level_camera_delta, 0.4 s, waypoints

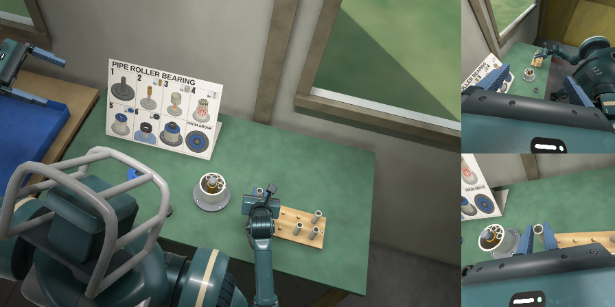R 172 1108 595, 9 56 82, 99 0 -11, 20. L -375 699 650, 91 40 -9, -13 8 -99, 110. Base. Camera 1262, 6 83 55, 100 -7 0

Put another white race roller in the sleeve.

R341483529500464500494 L500500500 B500500500
